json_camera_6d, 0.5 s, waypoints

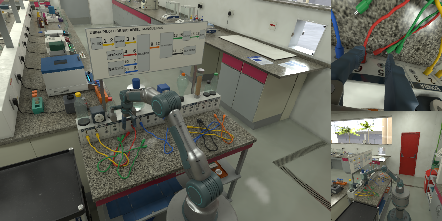R -268 110 1396, -18 79 58, -88 14 -45, 54. Base. Camera 962, 4 -83 -55
{"arm": {"position": [-0.268, 0.110, 1.396], "rotation": [0.441, 0.592, -0.675, -0.880, 0.138, -0.454], "gripper": 0.054}, "base": [0.000, 0.000, 0.000]}

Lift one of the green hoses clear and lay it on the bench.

{"arm": {"position": [-0.257, 0.127, 1.340], "rotation": [0.085, 0.620, -0.780, -0.978, -0.097, -0.184], "gripper": 0.026}, "base": [0.000, 0.000, 0.000]}
